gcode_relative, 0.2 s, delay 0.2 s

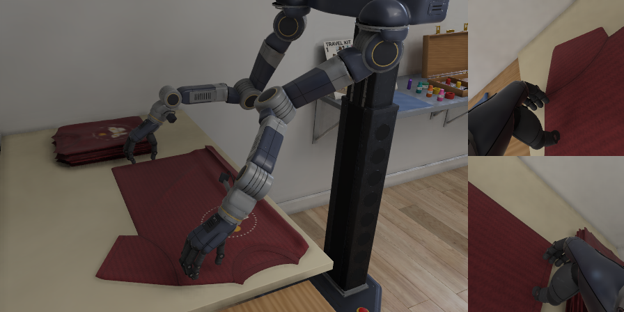R 604 -295 838, 2 0 -100, 100 0 2, 54, tips 15 12 124, 21 81 125, 4 81 125, -13 82 122, -27 84 109. L 606 306 836, 2 0 -100, -100 0 -2, 55, tips 15 -12 125, 21 -82 125, 4 -82 125, -12 -82 122, -28 -84 109. Base. Camera 867 1030 1505, -38 -81 -45, -91 42 0

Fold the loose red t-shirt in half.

T1 G91 G1 X0.6 Y-0.2 Z-8.5 A0.0 B0.0 C0.0 S53.9
T2 G91 G1 X0.3 Y-1.9 Z-8.6 A0.0 B0.0 C0.0 S54.4
